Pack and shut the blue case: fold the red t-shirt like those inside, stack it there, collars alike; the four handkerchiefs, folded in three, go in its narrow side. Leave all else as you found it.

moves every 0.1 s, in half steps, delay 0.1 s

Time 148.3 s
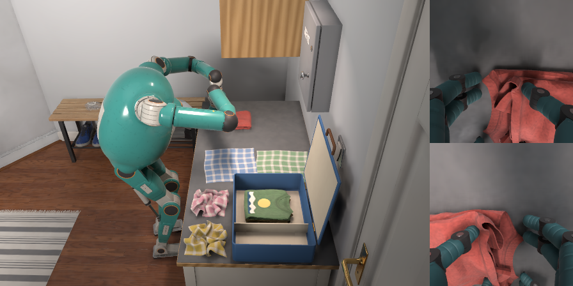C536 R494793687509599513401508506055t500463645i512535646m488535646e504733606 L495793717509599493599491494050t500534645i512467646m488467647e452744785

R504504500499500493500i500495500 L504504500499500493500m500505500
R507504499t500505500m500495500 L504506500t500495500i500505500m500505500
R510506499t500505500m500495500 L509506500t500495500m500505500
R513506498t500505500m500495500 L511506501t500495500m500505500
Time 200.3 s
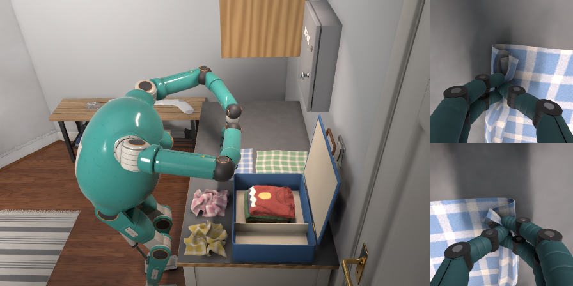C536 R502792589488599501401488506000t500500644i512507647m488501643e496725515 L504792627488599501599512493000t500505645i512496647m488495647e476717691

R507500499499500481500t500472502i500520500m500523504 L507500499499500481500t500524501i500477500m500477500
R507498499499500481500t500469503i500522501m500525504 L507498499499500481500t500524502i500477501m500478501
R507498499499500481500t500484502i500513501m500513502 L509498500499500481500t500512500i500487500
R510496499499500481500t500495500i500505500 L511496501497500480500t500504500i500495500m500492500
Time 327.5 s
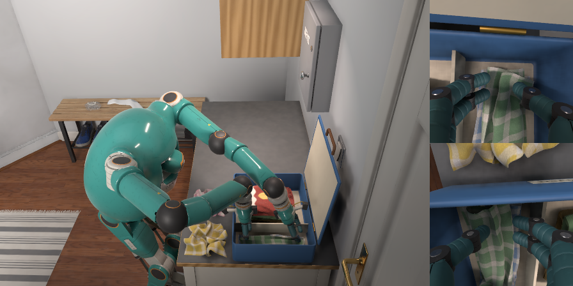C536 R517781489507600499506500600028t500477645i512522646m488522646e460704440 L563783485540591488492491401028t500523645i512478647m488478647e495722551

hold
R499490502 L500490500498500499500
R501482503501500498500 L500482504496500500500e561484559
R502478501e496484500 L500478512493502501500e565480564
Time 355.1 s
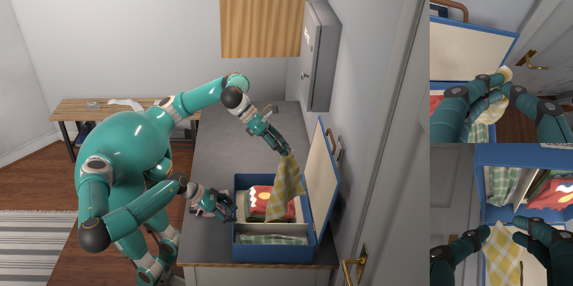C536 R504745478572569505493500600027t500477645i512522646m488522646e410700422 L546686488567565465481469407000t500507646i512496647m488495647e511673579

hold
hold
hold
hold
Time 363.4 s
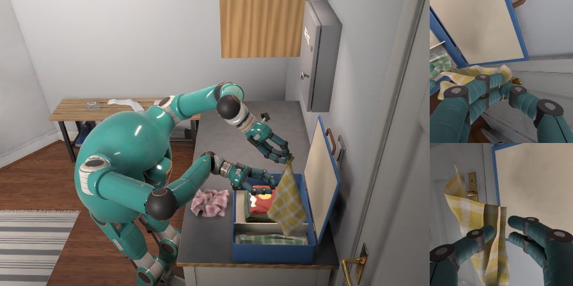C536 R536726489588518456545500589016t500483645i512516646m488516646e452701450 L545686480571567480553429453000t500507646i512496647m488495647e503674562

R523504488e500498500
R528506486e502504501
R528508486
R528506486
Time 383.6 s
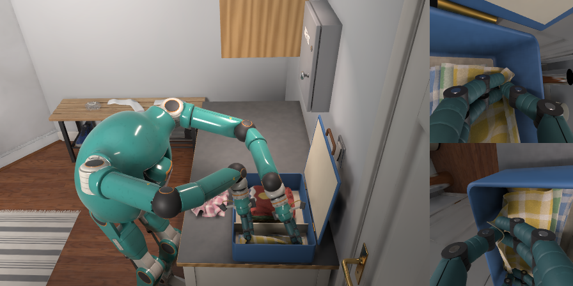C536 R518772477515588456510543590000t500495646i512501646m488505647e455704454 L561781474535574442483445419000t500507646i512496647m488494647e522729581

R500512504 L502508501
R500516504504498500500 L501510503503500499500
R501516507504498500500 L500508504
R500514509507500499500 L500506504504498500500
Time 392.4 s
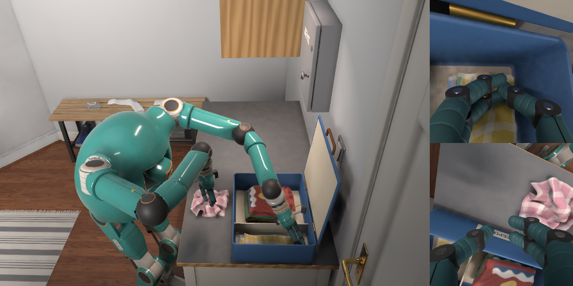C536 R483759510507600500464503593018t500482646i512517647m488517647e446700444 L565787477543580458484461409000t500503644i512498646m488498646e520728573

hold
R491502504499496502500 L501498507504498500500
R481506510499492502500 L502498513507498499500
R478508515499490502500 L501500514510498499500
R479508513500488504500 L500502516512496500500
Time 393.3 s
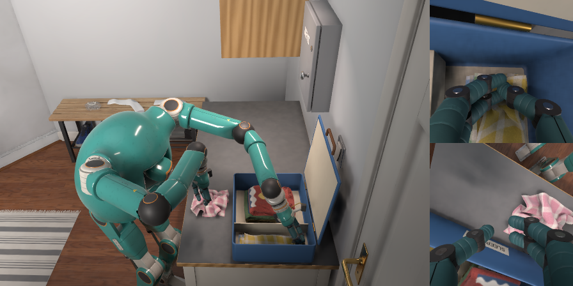C536 R477762514504600500453502588018t500482646i512517647m488517647e447701445 L565787482545584469487472405000t500503644i512498646m488498646e520725572

R483506511498490503500 L501500514512496500500
R483508511501490503500 L503500515512498500500
R480508512501492503500 L503500515512498500500
R480508512501492503500 L501498514512496500500
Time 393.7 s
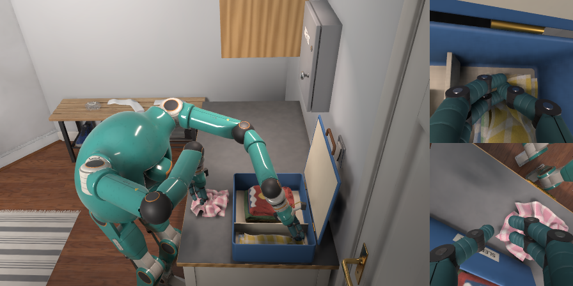C536 R473763516501600500447501585018t500482646i512517647m488517647e448701446 L566787485545586477489480403000t500503644i512498646m488498646e519724570

R483510511501490503500 L500490509
R483512509499490502500 L499482506504500500500
R483512509500490500500 L500478504
R484510507500492500500 L500476504503500499500
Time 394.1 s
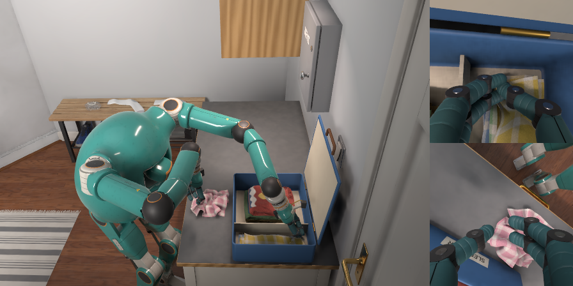C536 R469765519500600500441500581018t500482646i512517647m488517647e450702447 L566785488546587483490485402000t500503644i512498646m488498646e519722570

R490506506 L500472504
R496502503500498500500 L498470503500500500500
L498472503497500501500
L496472503t500495498i500503498m500503498
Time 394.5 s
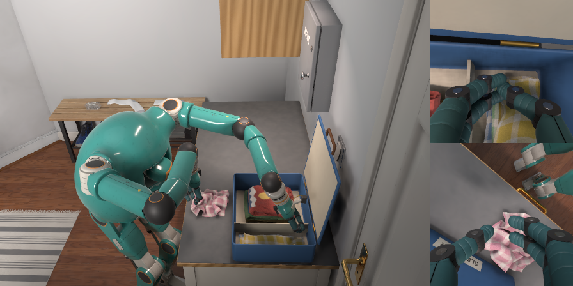C536 R467767520500600500438500578018t500482646i512517647m488517647e450703448 L566779489546587483490486401000t500503644i512498646m488498646e520719571

L496470503t500498499i500501499m500501499
L495470504t500501500i500499500m500498500
L495470504497500501500
L496470503m500501500
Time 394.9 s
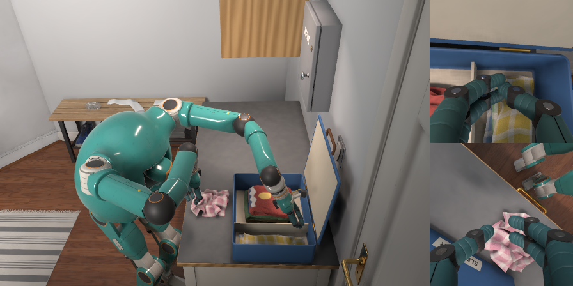C536 R467767520500600500438500578018t500482646i512517647m488517647e450703447 L565773489546587482490485402000t500504645i512497646m488497646e521716573

L498470503t500498499i500501499m500502499
L496472503
L496484503
hold
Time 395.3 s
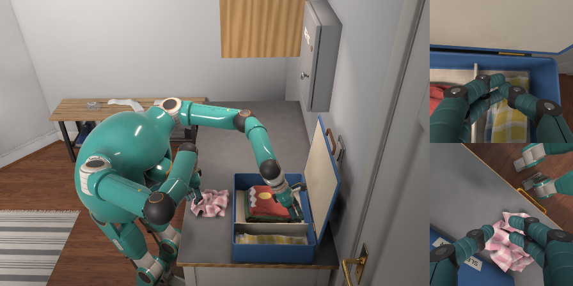C536 R467767520500600500438500578018t500482646i512517647m488517647e450703447 L564767490546587481490484402000t500505644i512496646m488497646e521712574

hold
hold
R501504503500508500500t500492500i500508500m500508500 L494480510486492504500t500501500i500499500m500499500
R501510503500516500500t500488500i500512500m500512500 L486462522474482506500t500507501i500493501m500493501
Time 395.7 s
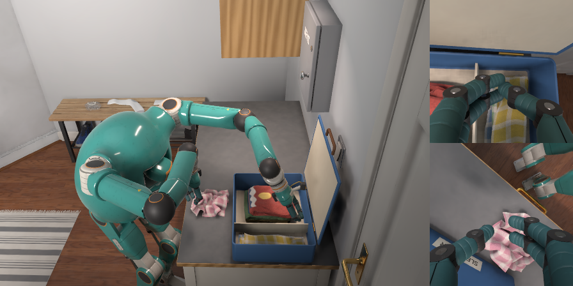C536 R467767520500600500438500579018t500482646i512517647m488517647e450703447 L564766490546587481491483402000t500505644i512496646m488497646e521712575

R500512504500518500500 L482454529470476509500t500515501i500486501m500486501
R500512504500518500500 L480456528472476510500t500516501i500485501m500484501
R500512504500518500500 L481454526472478510500t500511500m500489500
R500512504500518500500 L482458524472478510500t500504500
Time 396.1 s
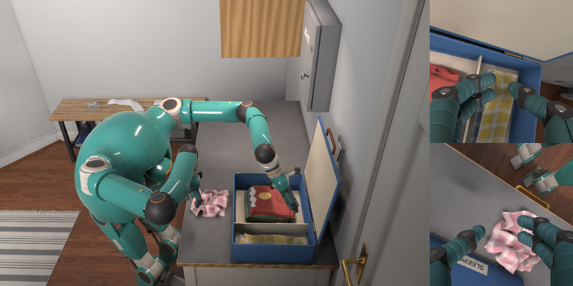C536 R467769521500600500449500586041t500471646i512528647m488528647e451705448 L560756496545584470509462408018t500519646i512483647m488483647e524710587

R501510503500516500500 L484468525474480510500t500501500
R501508503500514500500 L486482524475482511500
R501508503500512500500 L488488525477482512500
R501508503500512500500 L488488525477480512500
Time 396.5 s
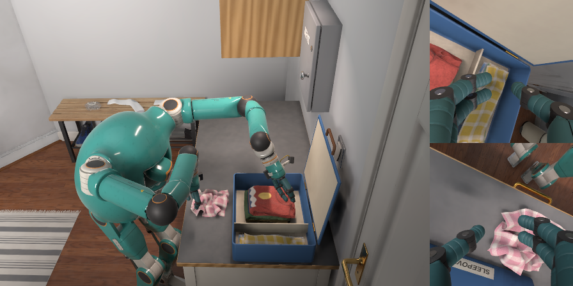C536 R467771521500600500460500592041t500470646i512529647m488529647e452706449 L557749501544581460525446420024t500521645i512480647m488480647e526710598

R499508502500512500500 L489486524477482512500
R499508502500512500500 L488488525477482512500e497502546
R501508503500510500500 L488488525477482512500e495498545
R501506503500512500500 L488488525476482514500
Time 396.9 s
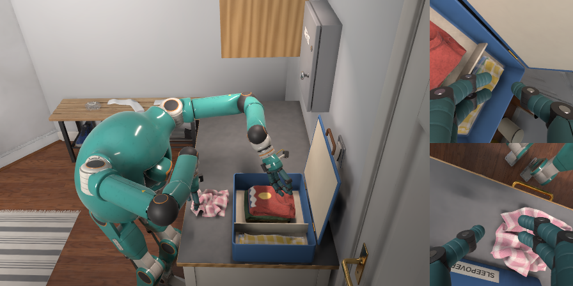C536 R467773522500600500468500595042t500470646i512529647m488529647e452707449 L554746506542577452541437435024t500521645i512480647m488480647e525711607

R501508503500512500500 L489488524476484514500
R501508503500512500500 L488490525478484515500
R500508504502512501500 L486488524478484515500
R500508504502512501500 L487488523477484517500
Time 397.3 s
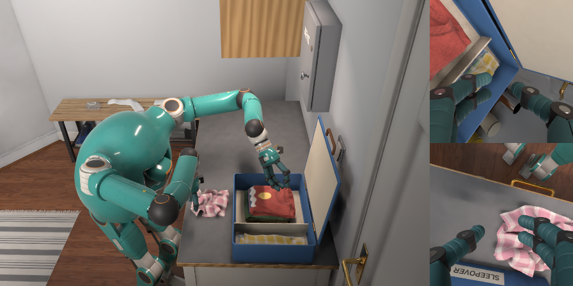C536 R467775522500600500477500597042t500470646i512529647m488529647e453708450 L552744511541573445556432452024t500521645i512480647m488480647e524711617

R499508502500512500500 L488490521477484517500
R499508502500512500500 L489492519477484517500
R501508503500510500500 L490494517477484517500
R502508501500512500500 L490496517477484517500
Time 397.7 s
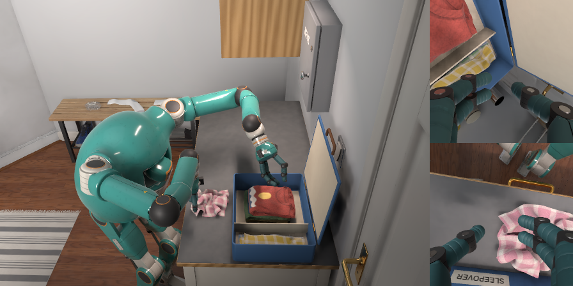C536 R467777523500600500485500599042t500470646i512529647m488529647e453709450 L549741516539567437569433472024t500521645i512480647m488480647e522713626

R502508501500512500500 L490496517476486519500
R499508502500512500500 L489494517476486519500
R498506503500512500500 L489494517478486520500
R499506502500512500500 L490494517478486520500
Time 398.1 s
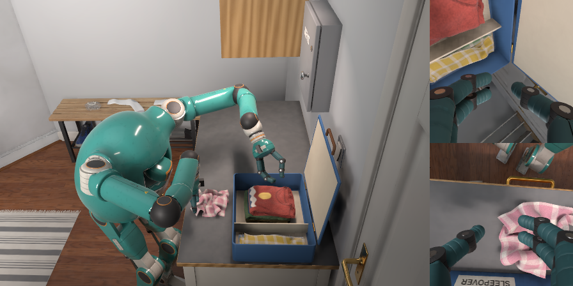C536 R467778523500600500494500600042t500470646i512529647m488529647e453710451 L547740519538561430580440492024t500521645i512480647m488480647e519715633

R501508503500512500500 L490494517478488520500
R501508503500510500500 L490496517479488518500
R499504502500506500500 L494498510486492513500e488494521
R500502500
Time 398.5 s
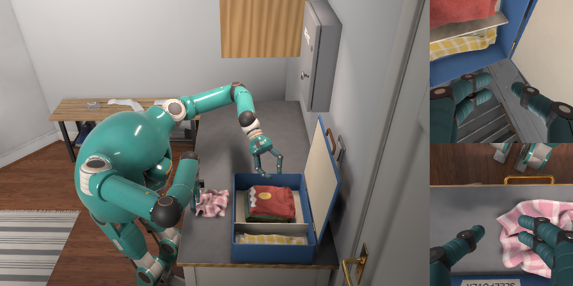C536 R467780524500600500502500600042t500470646i512529647m488529647e454711451 L545739523537554425587452508024t500521645i512480647m488480647e516716641

hold
hold
hold
hold
R503506499512496500500t500501500i500499500m500499500
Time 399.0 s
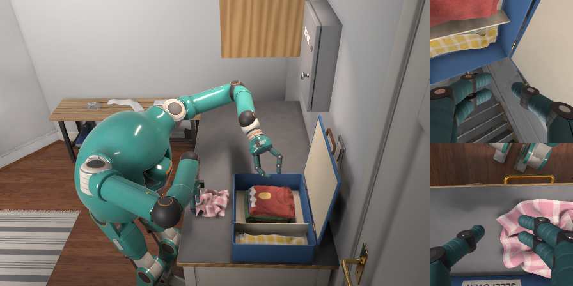C536 R467780524500600500503500600042t500470646i512529647m488529647e454711451 L545739523536554424588453509024t500521645i512480647m488480647e515715641

R505514498522490501500t500505499i500496499m500496499
R506518497529488502500t500503500i500496500m500496500
R506518497530488500500t500504499i500497499m500497499
R506518497528488499500t500509498i500493499m500493499
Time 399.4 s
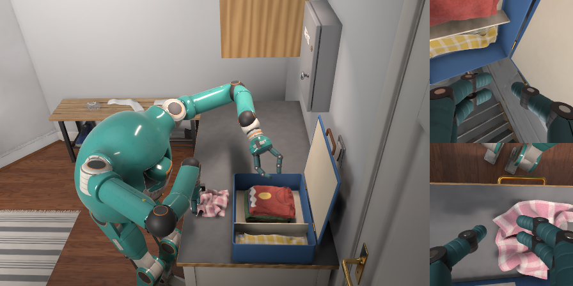C536 R468782524499599514497486599036t500473645i512526646m488526646e449716445 L545739523536554424588453509024t500521645i512480647m488480647e515715641

R506518497526488498500t500502500i500499500m500499500e464528466
R505522498518492501500t500506499i500495499m500495499
R503526499t500496501i500502501m500502501
R499528502
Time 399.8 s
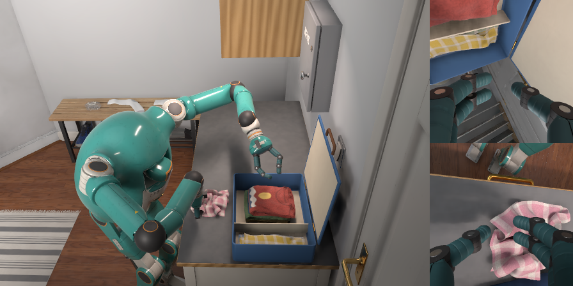C536 R469787524497595531489469594027t500478644i512522646m488523646e442723438 L544739523536554424588453508024t500521645i512480647m488480647e515715641

R499528502t500496501m500502501
R500518500i500501500
hold
R500500500
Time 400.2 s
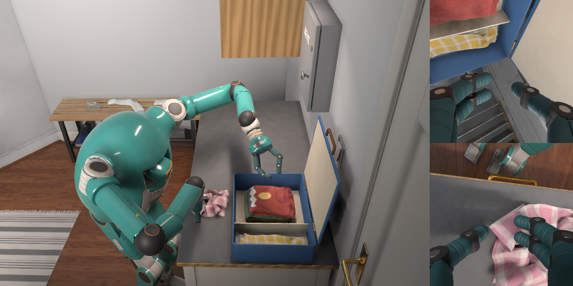C536 R469792524496595531489468594031t500475645i512524647m488524647e442726438 L545739523536554424588453509024t500521645i512480647m488480647e515715641

hold
Rt500502500i500497500m500497500
R499496502494502499500t500503499m500497499
R499490506489504499500t500509497i500493498m500493498
R498486508487504499500t500514496i500490497m500489497
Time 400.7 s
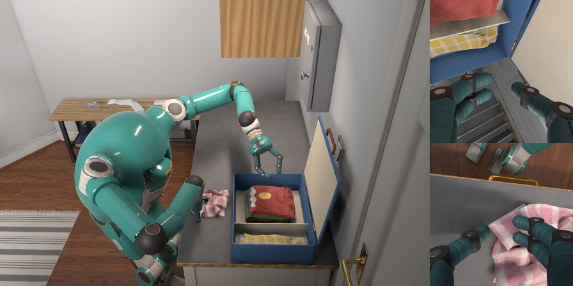C536 R469791524497596529490471595027t500477645i512522646m488521646e442726439 L545739523536554424588453509024t500521645i512480647m488480647e515715641

R498490508484506500500t500499502i500500501m500501501
R500496509482506499500t500494503m500504502
R498502512482506499500i500505502
R499504513481506496500
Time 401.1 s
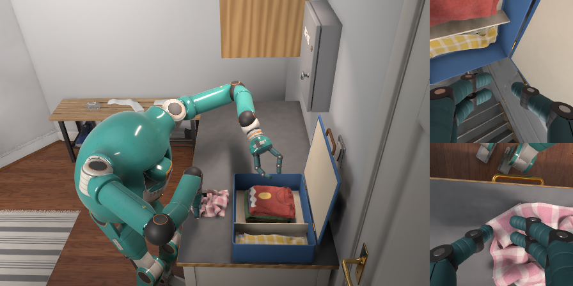C536 R468790526499599517494483598023t500480645i512519647m488520646e448722444 L545739523536554424588453509024t500521645i512480647m488480647e515715641

R500504512483506497500t500499500
R499508506489504499500
R499512502496502500500
R499516502
